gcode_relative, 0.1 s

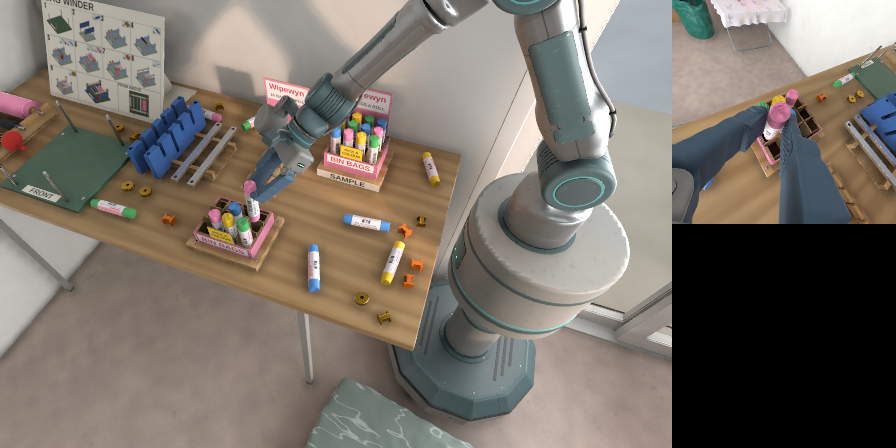R 642 194 174, 52 51 -69, 71 -70 1, 22. Base. Camera 293 681 827, 18 -56 -80, -94 -34 2

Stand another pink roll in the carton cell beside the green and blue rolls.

G91 G1 X0.0 Y0.0 Z0.0 A0.0 B0.0 C0.0 S19.5
